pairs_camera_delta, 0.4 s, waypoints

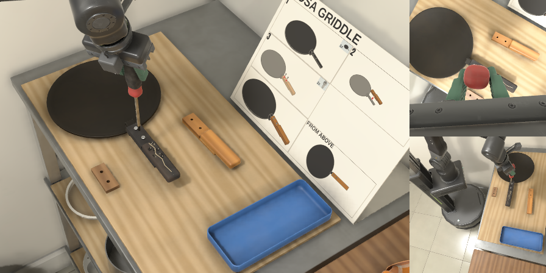R -135 -123 1162, 14 36 92, 93 28 -25, 33. Camera 996, 0 -68 -73

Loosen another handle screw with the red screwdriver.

position x=-4 y=-3 z=+1 rotation rx=-0.1 ry=+11.9 rz=+12.3 grip=-10
